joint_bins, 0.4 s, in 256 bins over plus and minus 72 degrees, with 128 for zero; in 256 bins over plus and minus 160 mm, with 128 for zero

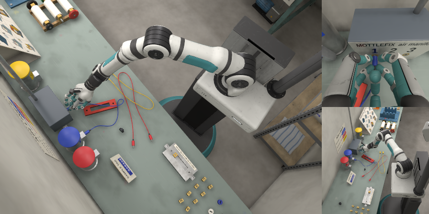R joints 60 73 79 105 35 1, 538 -538 54, 74 -17 -65, -64 -46 -62, 20, tips 0 -24 147, 23 -8 147, 3 9 146, 12 -17 93, -12 -1 146. Torso joints 872. Base. Camera 712 -63 1323, -35 -9 -93, -62 77 16

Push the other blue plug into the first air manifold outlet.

126 129 124 126 126 133 11 128 128 128 128 128 128 128 128 128 128 128 128 128 128 128 128 128 128 128
